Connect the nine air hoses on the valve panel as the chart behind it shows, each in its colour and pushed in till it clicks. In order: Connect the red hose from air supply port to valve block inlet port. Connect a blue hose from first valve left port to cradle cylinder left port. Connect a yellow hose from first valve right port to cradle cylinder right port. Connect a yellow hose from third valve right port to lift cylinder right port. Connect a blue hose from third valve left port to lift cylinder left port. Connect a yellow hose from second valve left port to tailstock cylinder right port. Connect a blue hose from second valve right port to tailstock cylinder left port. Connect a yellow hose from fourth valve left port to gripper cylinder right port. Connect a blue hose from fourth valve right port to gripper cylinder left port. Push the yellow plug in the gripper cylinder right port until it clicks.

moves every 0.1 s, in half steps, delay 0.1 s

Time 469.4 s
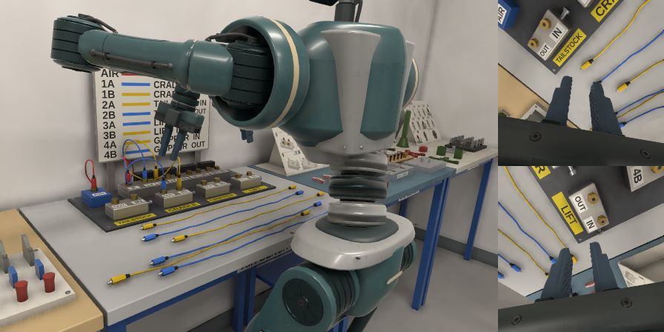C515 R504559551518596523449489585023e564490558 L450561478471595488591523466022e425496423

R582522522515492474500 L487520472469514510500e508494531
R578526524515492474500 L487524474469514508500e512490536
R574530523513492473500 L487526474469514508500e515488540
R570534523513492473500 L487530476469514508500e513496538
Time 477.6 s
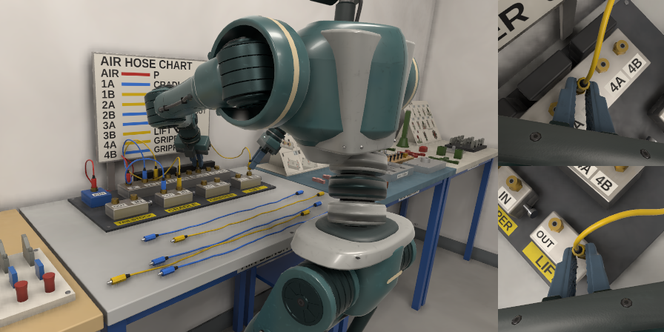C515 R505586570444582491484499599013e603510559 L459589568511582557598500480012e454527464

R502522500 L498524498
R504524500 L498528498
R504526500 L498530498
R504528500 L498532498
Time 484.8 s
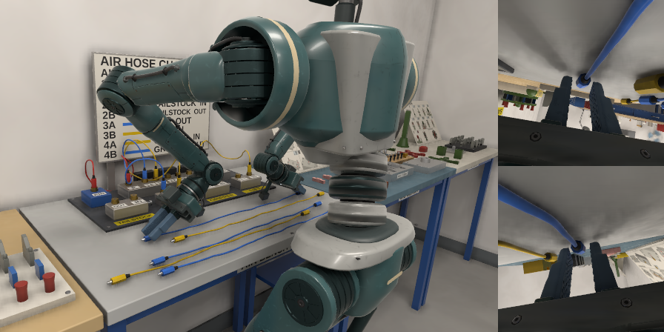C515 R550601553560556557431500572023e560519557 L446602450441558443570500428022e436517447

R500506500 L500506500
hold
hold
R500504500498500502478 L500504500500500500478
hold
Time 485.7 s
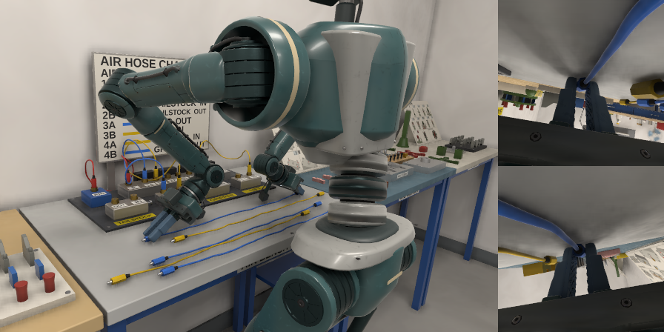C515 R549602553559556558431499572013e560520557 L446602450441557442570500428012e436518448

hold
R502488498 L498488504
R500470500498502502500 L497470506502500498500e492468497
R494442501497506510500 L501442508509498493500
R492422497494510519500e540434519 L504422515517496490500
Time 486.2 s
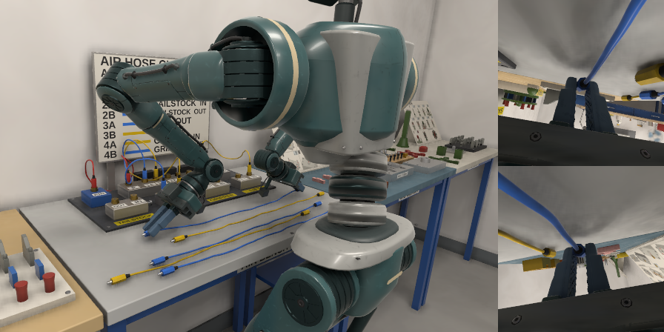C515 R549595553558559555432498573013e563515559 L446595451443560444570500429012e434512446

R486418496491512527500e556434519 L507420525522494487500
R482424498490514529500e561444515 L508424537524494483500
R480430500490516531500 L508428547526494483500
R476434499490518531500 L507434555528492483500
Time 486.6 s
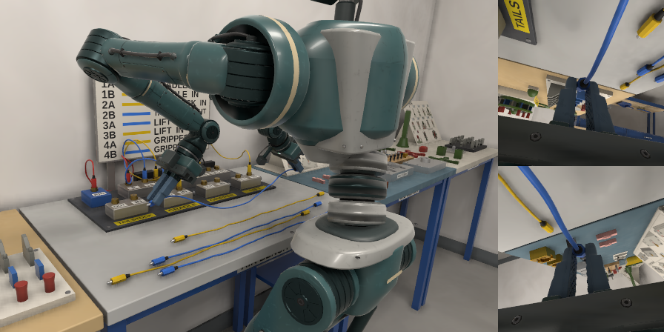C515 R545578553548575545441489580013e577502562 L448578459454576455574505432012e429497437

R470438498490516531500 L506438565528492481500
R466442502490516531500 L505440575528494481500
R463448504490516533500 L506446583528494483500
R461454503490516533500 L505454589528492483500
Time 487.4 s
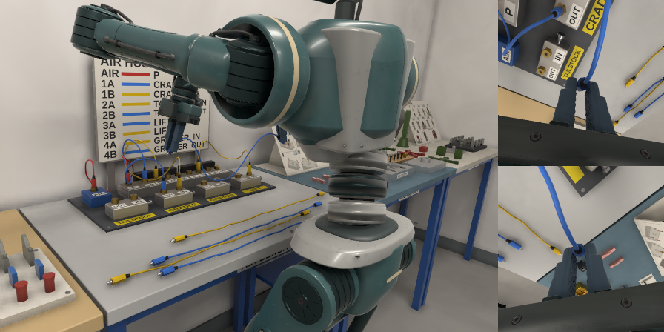C515 R529557554516595526469480593013e592494561 L450558494481597486582508444012e429490434

R453486508490516533500 L499484609530494484500
R453492506490516533500 L499492607530492482500
R451498506490516533500 L497500604528492481500
R451504508490514533500 L498506602528494483500
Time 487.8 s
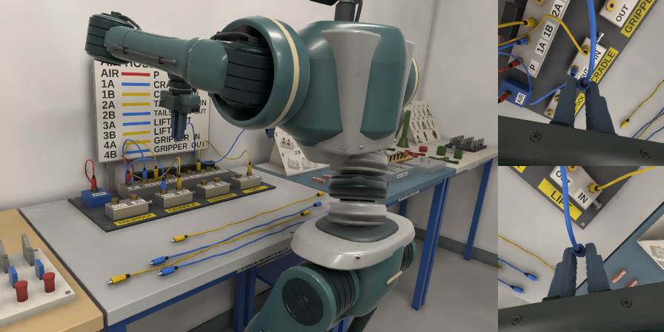C515 R517554556491598517488482598013e596495560 L450555521497600509587507451012e433494443

R455512509490514533500 L498514597530494484500
R457518507490516533500 L497520590530492484500
R457524507490516533500 L498526584530492484500e513538526
R461530507490516533500e510518497 L499534576530492484500e512542520
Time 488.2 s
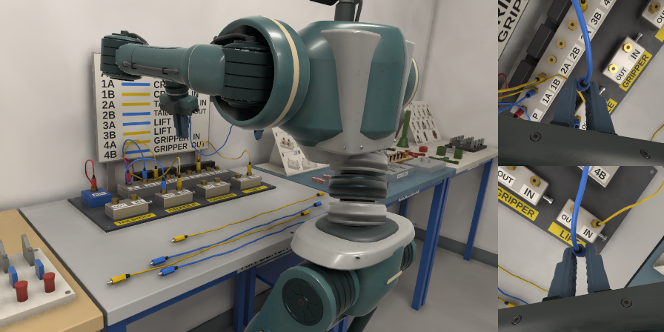C515 R507558558469594512504488599013e600500560 L450559541509595531590505457012e436502450

R463534508490516533500e518522498 L500540568528492481500e510552513
R465538506490516533500 L501544561528494481500e511556511
R469552506493514527500 L501556555526494485500e515558512
R473562505495510522500 L502568547519494490500
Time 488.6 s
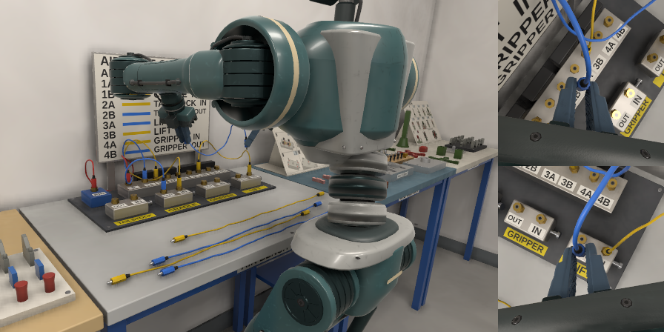C515 R500565560450586511516497599013e602504560 L451567553519586548592501462012e439511452

R477570503497504512500 L504576535511496495500
R484570502 L505576523
R490554501 L504558515
R494534501 L501536506
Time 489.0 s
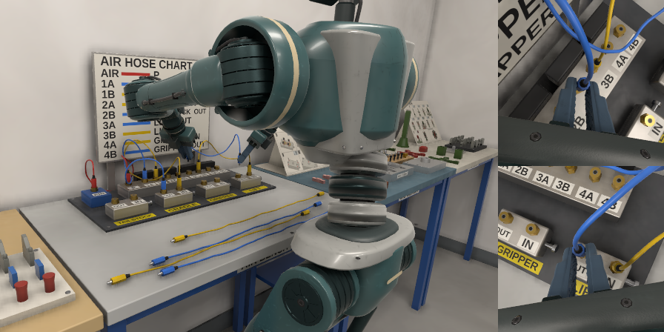C515 R496580560445583510519500598013e599511560 L452582560521582554593500464012e445522457

R498514502 L502518500
hold
L500500500
R500500500
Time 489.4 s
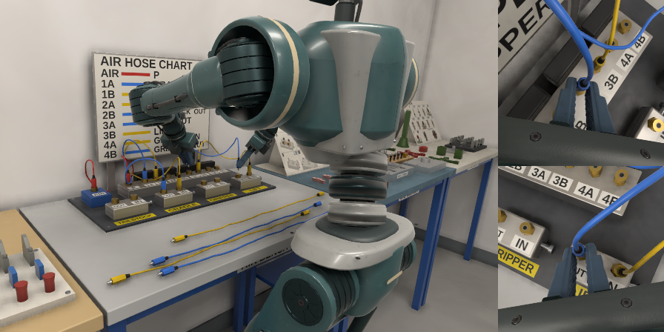C515 R495582561445583511519500598013e597513560 L452586561521582554593500464012e447525458

L500500500
R500504498 L502506500
R501510494 L502512500
R502512496 L502516500
R502512500 L500516500
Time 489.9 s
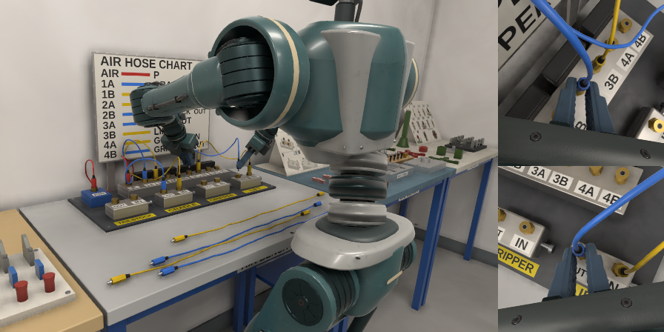C515 R495584560445583511519500598013e597513560 L452587561521582554593500464012e448526459

R502514500 L500516500
R500516498 L500516500
R500518500 L498522498
R502522500500500500500 L498526500
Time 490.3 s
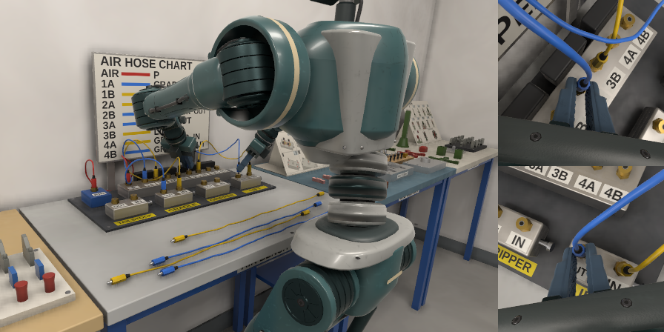C515 R495586560444582511519500598013e597515560 L452589561521582554593500464012e449527459

R504524499 L498528500
R506526499 L498528500
R506528499 L498530498
R506530499 L498532498
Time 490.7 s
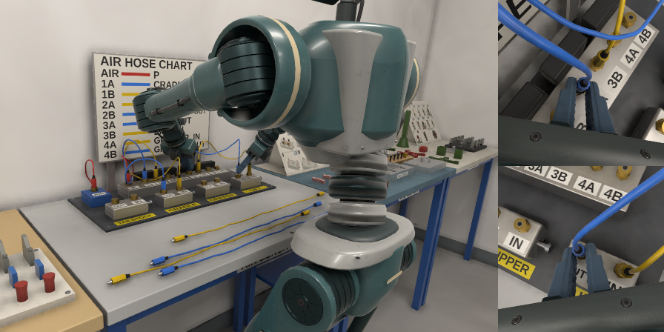C515 R495587560442581512519499598013e597516560 L452591560521581555593500464012e449529459

R506526499 L496528498
R506524499
R504520499 L498524500
R504514499 L498520500
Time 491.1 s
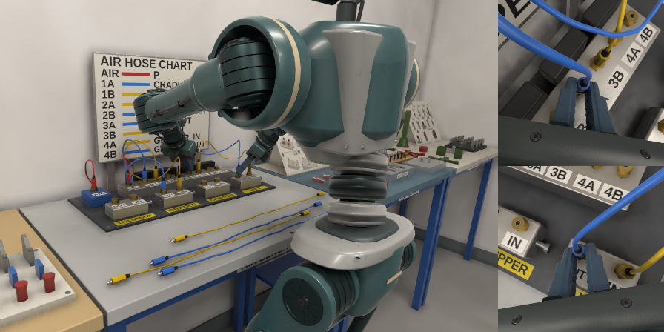C515 R495588560442581512519499598013e597517560 L452591561521581555593500464012e449529459

R504510499e490490503 L498514500
R502504498e492488503 L498510500
Re498500500 L498508500
hold
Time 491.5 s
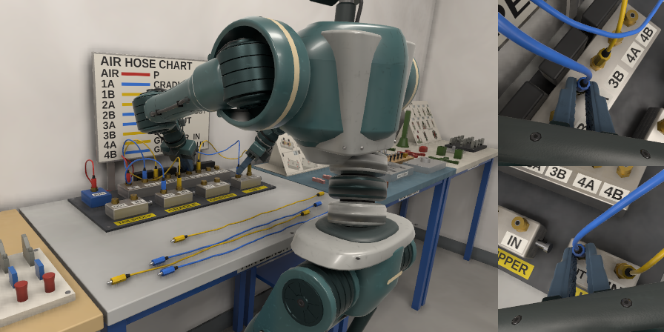C515 R495588560443582511519499598013e596515560 L452591561521581554593500464012e449529459

hold
hold
L500502500500500500500
hold
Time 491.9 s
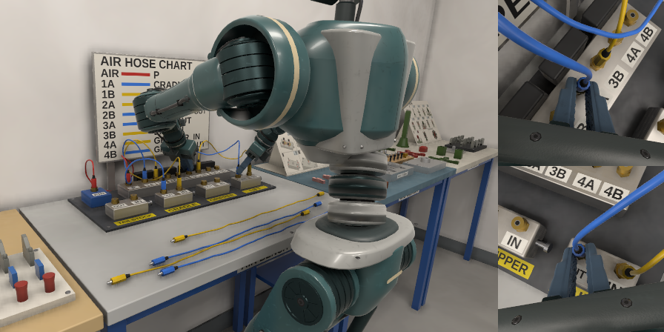C515 R495588560444582511519499598013e596516560 L452591561521581554593500464012e449528459

hold
hold
R502504498498500498510 L500502500500500500510
R502504498498500498507 L500502500500500500507
L500500502
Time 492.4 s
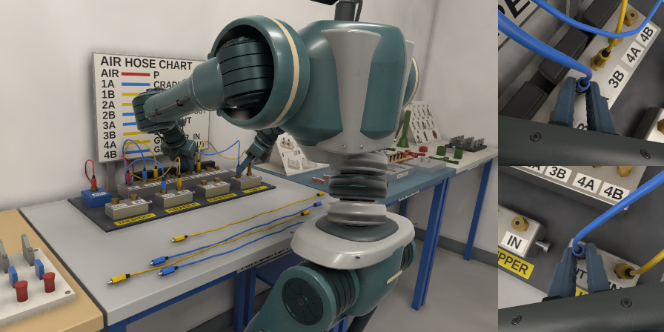C515 R495588560444582511519500598013e596515560 L452591560521581554593500464019e449529458

hold
hold
hold
R508488499 L497490492498500500500
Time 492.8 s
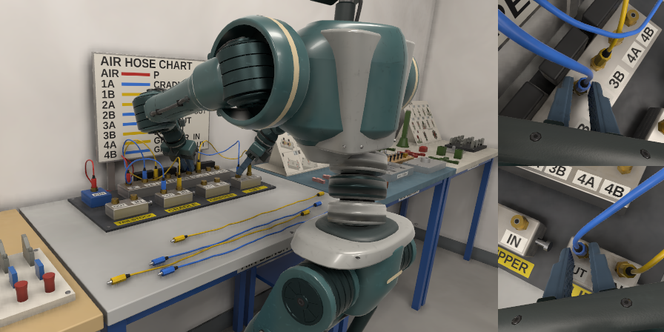C515 R495589560444582511519500598020e596515560 L452591561521581554593500464019e449529459

R519470496 L492476481
R531446492 L488450462
R542428487500500498500 L487430444498500502500
R542434485503494488500 L488434436489504507500
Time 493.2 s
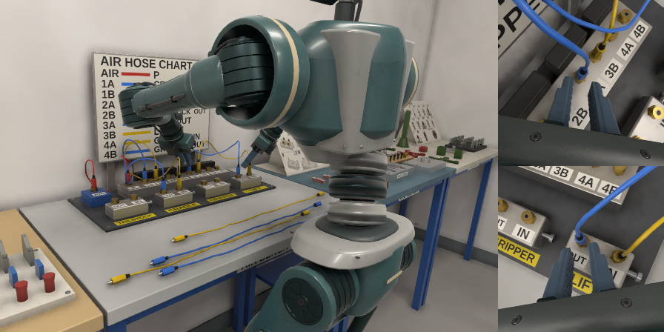C515 R501580559445583511519500598020e602512559 L450583555521582554593500464019e443526454

R536450484507488477503 L492450437480506512503
R530462484510486471500 L492464433474506515500e475444477
R528468481510484469500 L493470425472508517500
R529474477510484467500 L494474417470508518500
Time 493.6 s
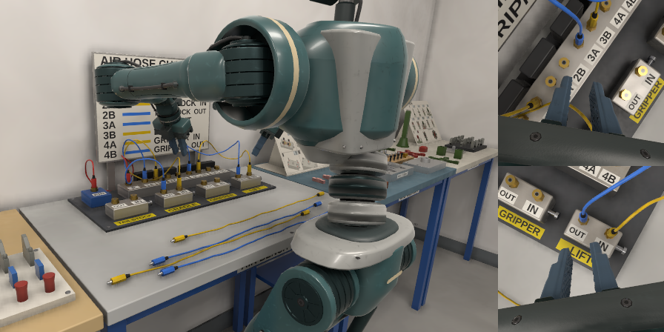C515 R509569555458590512510492599023e606506558 L448572540514590541592504460022e434514445

R529480475510484465500e465472508 L493478408470508518500
R530486471510484465500e463472510 L494484401470508516500
R530490467510484467500e461476507 L495490395470508516500
R528498465508486469500 L496498389472508519500
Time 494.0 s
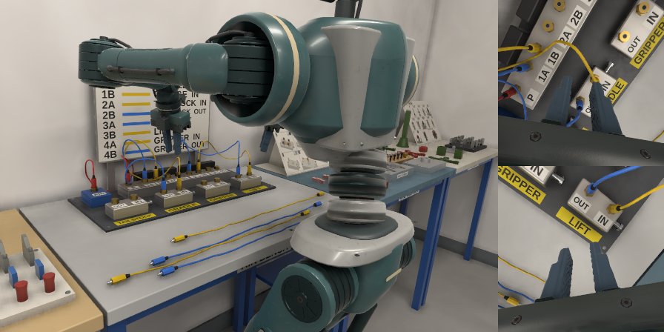C515 R516565548484597516493483598023e597499561 L446567517501598517588508453022e428502435

R528500465508486469500 L496502385472506517500
R528504465510486469500 L496502387472506517500
R528508465510486471500 L498508387472506517500
R526512465509486473500 L498512387474506515500e491484455
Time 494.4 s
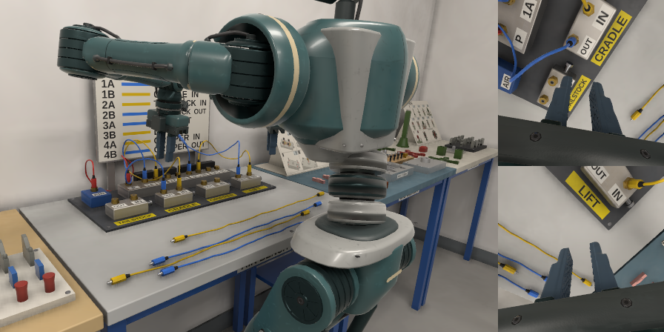C515 R522565540502598520480480596023e589498562 L445567495489599501585509448022e425499427

R526514465509488473500 L496514387474506515500
R527516463507488473500e438496494 L496516387474506515500
R527518463507488473500 L497518389476506513500
R527522463507486473500 L497522389474506513500
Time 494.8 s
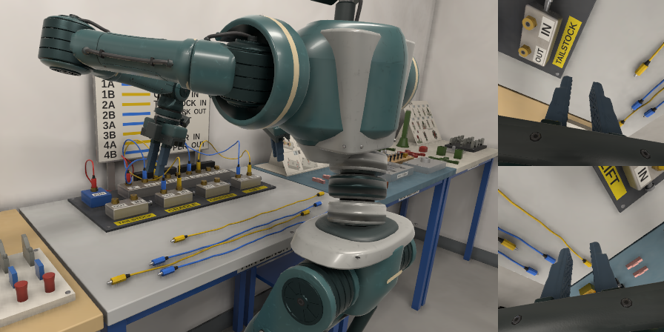C515 R527569532520594528466480592023e576497561 L444570470477596484581509442022e423497416

R527524463507486473500 L497524389474506515500
R527526463509488473500 L499524391474506515500
R529526461509488473500e423512474 L499526391474506515500
R531528461509486473500e417504468 L497530393474506517500e501516474
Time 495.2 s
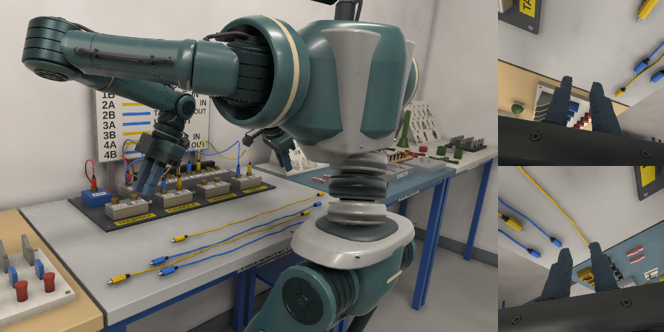C515 R533574524536586536453483587023e561501559 L443575446466588468577507437022e422499407

R531530461510486471500e420520464 L497530395474506517500e502516482
R531532461508486469500 L500530401472506517500
R531532463508484467500e421528450 L499532407472506519500
R530532465510484467500e422526444 L500532415472506519500
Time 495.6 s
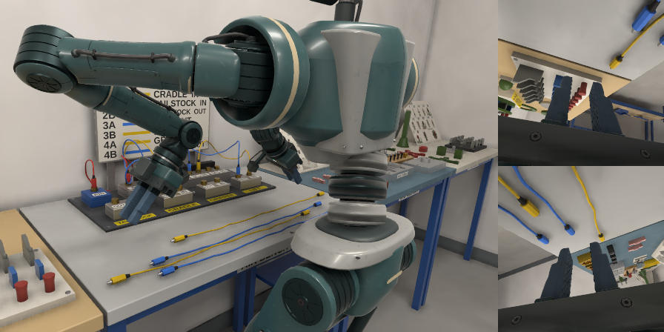C515 R540581515550573546441490580023e544506551 L442582423452575454573504432022e422503402

R528530469510486471500 L501530426474506517500
R525532473507488477500 L504530438478504513500
R523532477504492482500 L508530451485504508500
R519528480 L508528467492502503500
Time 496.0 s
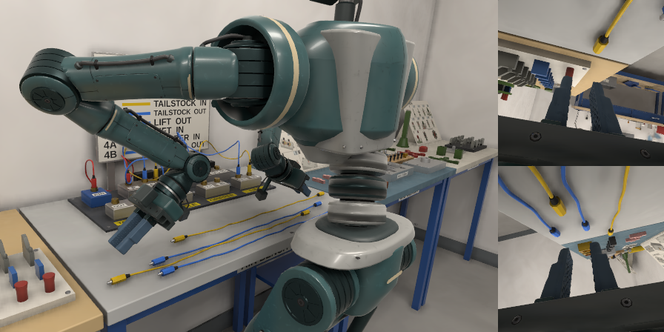C515 R547590508559557556431500573023e529517538 L442589406441558444569500428022e423514405

R512520487500498498500 L506522481
R507512495 L505512493
L502504498
hold
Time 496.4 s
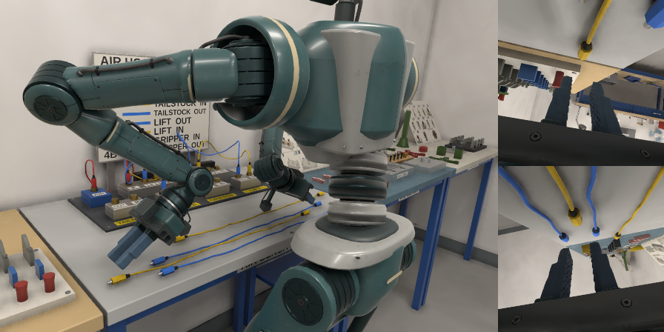C515 R549592506559557557431500572023e528521537 L443592404441558443569500428022e423516405

hold
R500510500500502500497 L500510502
R500522500500504500500 L499522506
R500530500500504500500 L497528506
R500534500 L498530504
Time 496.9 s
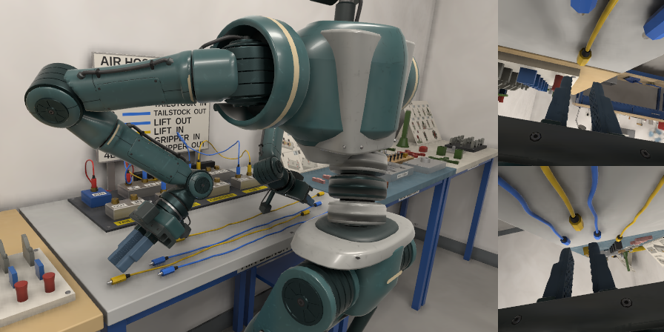C515 R549595506560557556432500573020e528522537 L443595404441558443569499428022e423518406

R500530500 L500528502500502500500
R500524498 L500524502
R500518500 L500516500
R502512500 L502510500
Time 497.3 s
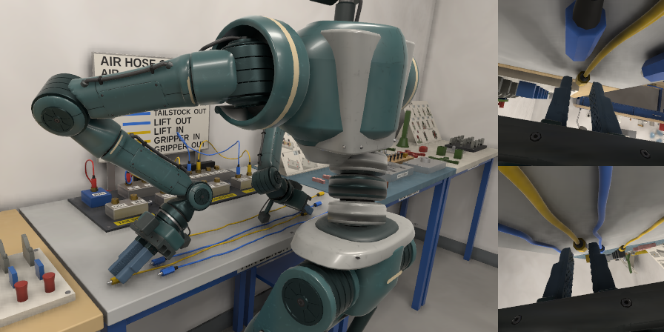C515 R549601506561557556432500574020e528526535 L443601405441557444569499427022e424522408

hold
hold
R500506500498502500480 L500502502502500500477
hold
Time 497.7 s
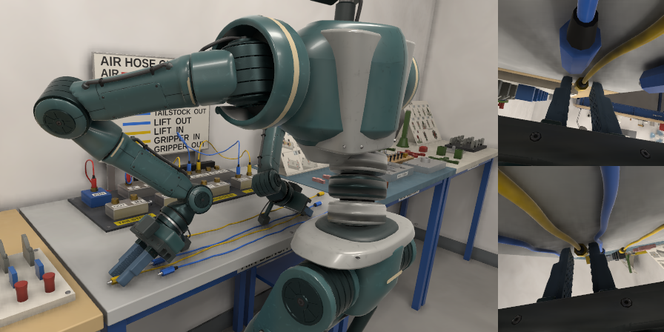C515 R549602506561556556432500574020e528527535 L443602405440557444568499427022e425523409

hold
hold
hold
hold
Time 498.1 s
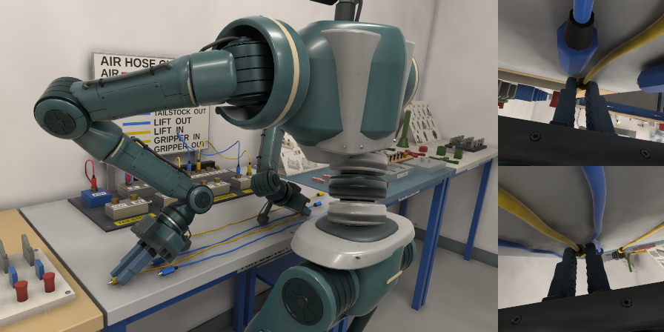C515 R548602506561556556433499574013e528527535 L443602405440557444569499427012e425523409

R502490498 L495488505
R498474502496502501500 L491472509504500499500
R483452510497506512500 L488452517511496493500
R468440512493510523500 L484440530519492490500e492432449
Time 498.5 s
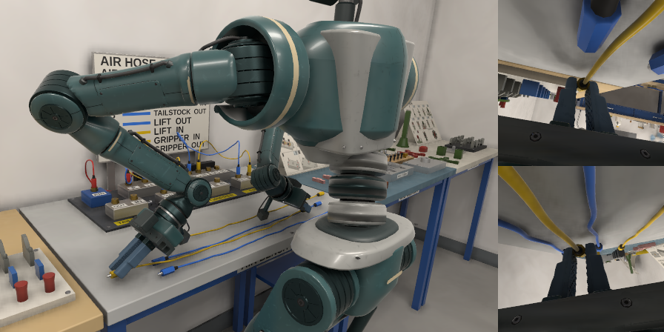C515 R548598507561558554433500575013e529525536 L442598406441559445569500427012e424520407

R455438519492514529500 L483436540526492487500e500432434
R447442522492516531500 L482440548528492485500e508450418
R439444525490516531500 L477442554530490486500e514464421
R430444528490514531500 L475442557530490486500
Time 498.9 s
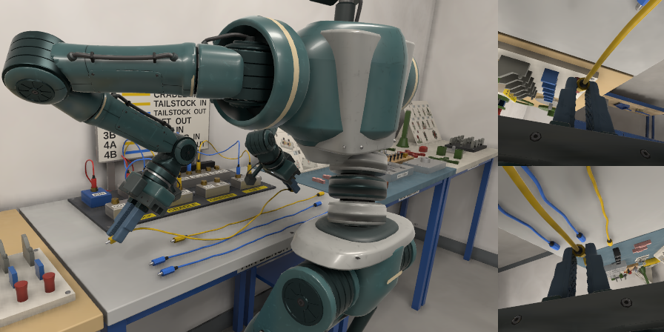C515 R537585511551574544443490582013e535509546 L438584416453575454574506433012e423507392

R422446531490514533500 L476446564528490485500
R415450534492516533500 L478448568528490485500
R411452535492516531500e533458514 L477452570528490485500
R407456533490514531500e525468509 L477456570528492485500
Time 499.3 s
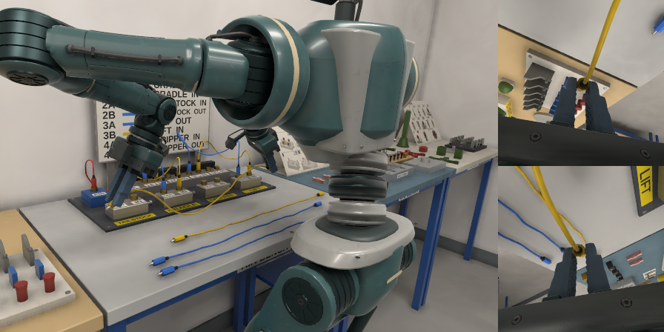C515 R517571519533589533458483589013e547494552 L433571432468590471581511443012e426499381

R405460533490514531500e519478506 L479460570530492486500
R405464535492514531500 L481464570530490486500
R401468536492514531500 L481468570528490485500
R399472536492514531500 L483472572528490485500
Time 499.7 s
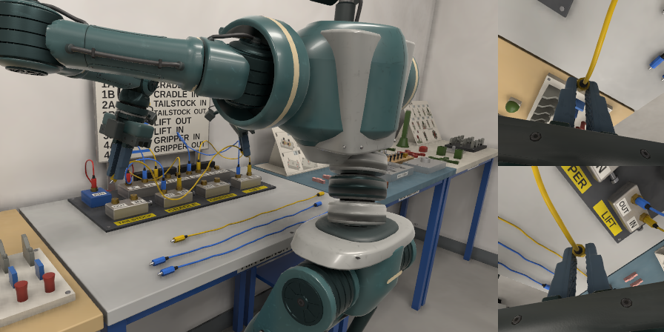C515 R498563526517595525471481594013e550491553 L429564446479597487586513450012e427497381

R399478534490514533500 L485476573530490486500e497492510
R401484532490514533500 L485482571530490486500e497494510
R404490531492516533500 L488490569530490486500e497500512
R406496529492516535500 L490496567530490484500e497506510
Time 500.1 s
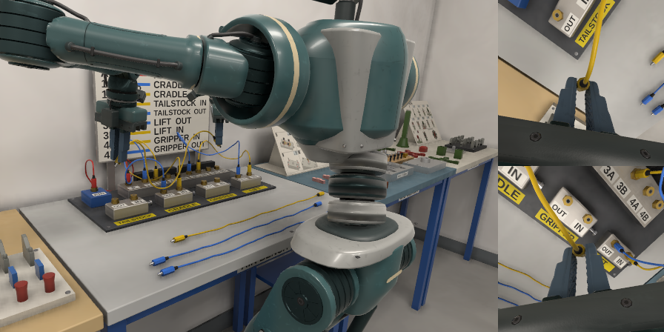C515 R476558535495598517487482598013e549492553 L426559462491599508591512460012e426495384

R412502528490514535500 L490502563530490484500e497508508
R416508524490514533500 L493508560530490486500
R423516521492516533500 L495516554532490486500
R429524518492516533500e490528497 L496522550532490484500
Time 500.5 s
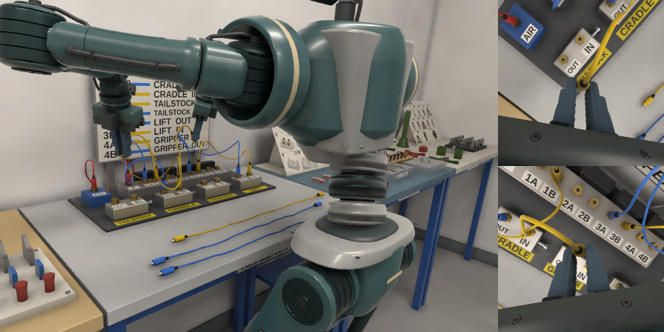C515 R457558541472595512502488599013e546497552 L425560476501596529595508470012e425497386

R438530515490514533500 L497528544530490484500
R446538514490514533500 L497536540528490485500
R452550512492514529500 L498550536526492487500
R457560509495510524500 L500562532521494491500
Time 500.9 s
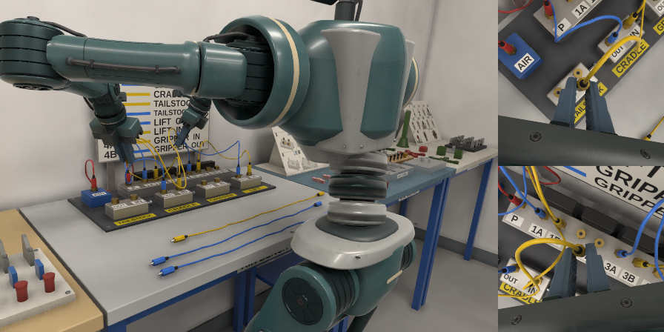C515 R443566546449585511517497599013e544507552 L424569487510585552598501478012e425504386

R465570504496504514500 L501570526513496496500
R478574501 L502572518504498499500
R488558499500500500500 L503556512
R496536498e489512491 L503534506e498506518
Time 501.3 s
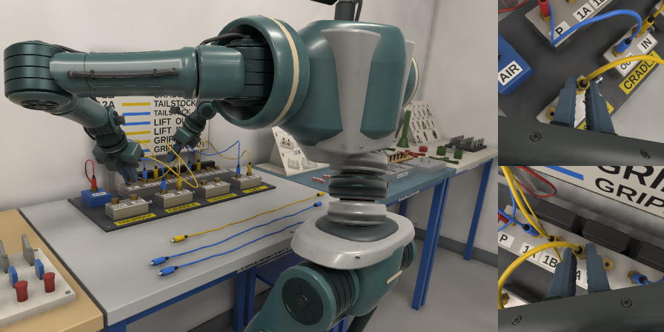C515 R437579547444582511519500598013e541515549 L425583491511582557598500480012e424509390

R498516498 L502514500
R500504500
L500500500
hold
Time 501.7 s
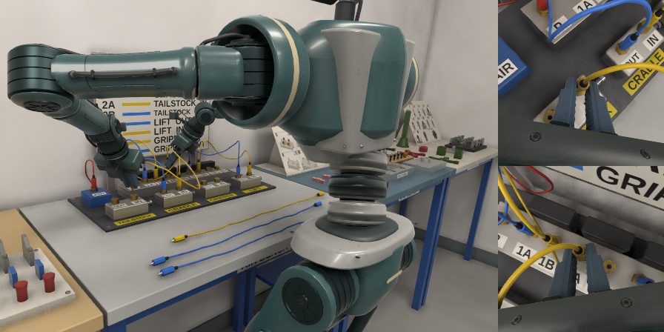C515 R437582547444582511519500598013e540517548 L425586492511582557598500480012e424510392

L500500500
hold
hold
R500506498 L502504500
R502510496 L502510500
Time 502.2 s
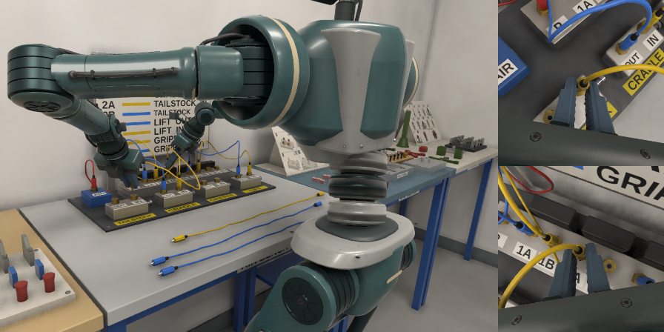C515 R437582547444582511519500598013e540517548 L425586492511582557598500480012e424510392

R502512496 L502512500
R500512498 L500512498
R500514500 L500514498
R500518500 L500516500
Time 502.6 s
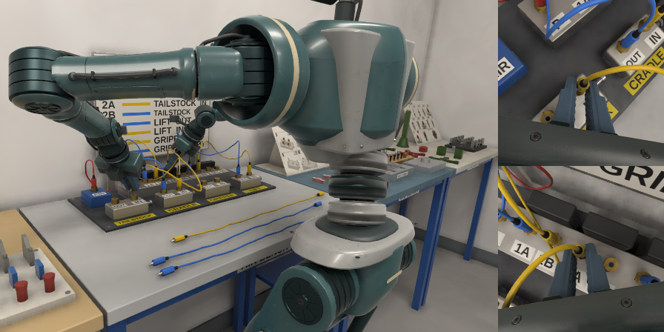C515 R437585546444582511519500598013e540519547 L425588491511582557598500480012e424511393

R502520500 L498522500
R504524499 L498524500
R504526499 L498528500
R504528499 L498528500
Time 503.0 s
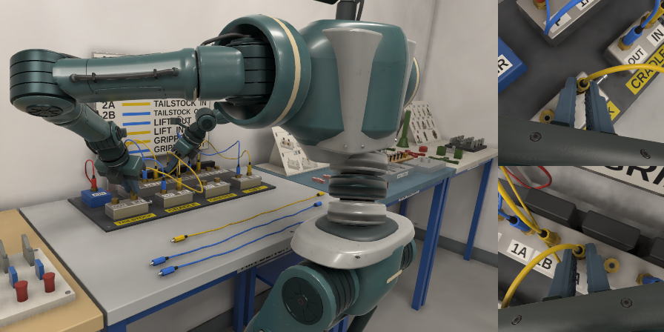C515 R437587546443581512519500598013e540520547 L425590491511581558598501480012e424512393

R504530499 L498530500
R504532499 L498526498
R504534499 L498528498
hold
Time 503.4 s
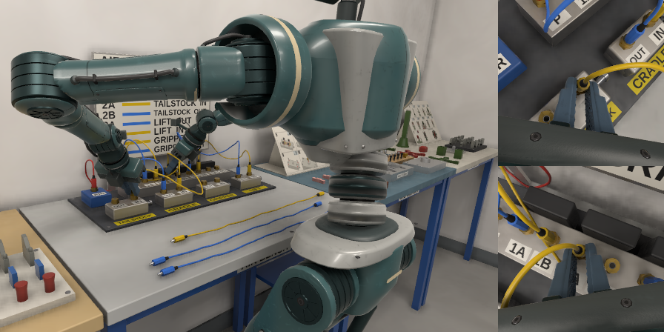C515 R437588547442581512519500598013e540521547 L425591491511581558598501480012e424513393

R504522499 L498524500
R504518499 L498520500
R502512498 L498514500
R502508498 L498510502
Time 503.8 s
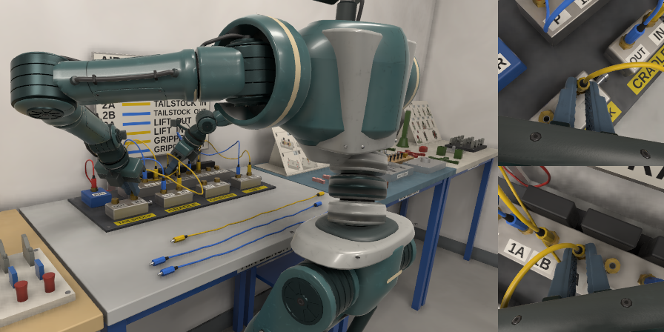C515 R437588547443581511519500598013e540521547 L425591491511581558598500480012e424513393

R502506498 L500508502
hold
hold
R500502500500500500500 L500500500500500500500
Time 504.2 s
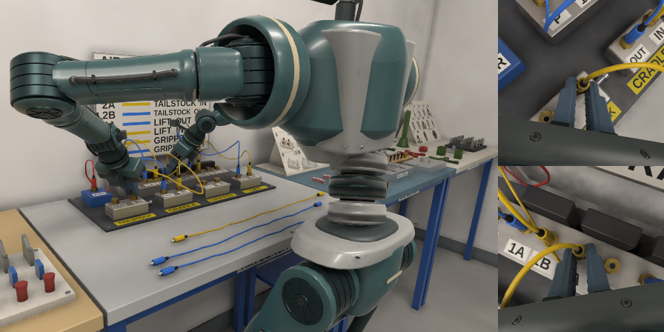C515 R437588547444582511519500598013e540521547 L425591491511581557598500480012e424513393

hold
hold
hold
R500502502500500500510 L500502502500500500510
R500502500500500500507 L500502502500500500508
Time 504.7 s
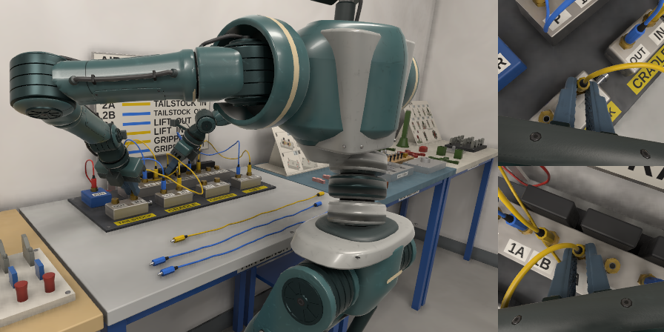C515 R437588547443582511519500598013e540521547 L425591491511581557598500480012e424513393

hold
R500500500 L500500500
hold
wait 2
R508490499500500498500 L497492492498500500500
